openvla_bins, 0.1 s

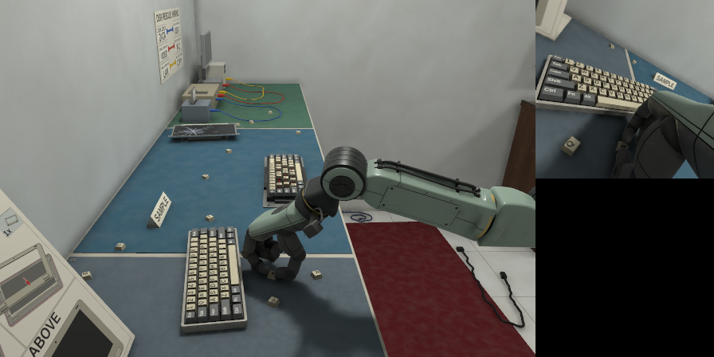R 8 185 822, 1 91 41, -88 -19 44, 3, tips 22 38 129, 25 67 131, 8 52 88, -13 49 79. Base. Camera 505, 0 -91 -41

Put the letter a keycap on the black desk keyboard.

128 128 128 128 128 128 0 128 128 128 128 128 128 128 128 127 128 128 127 128 128 128
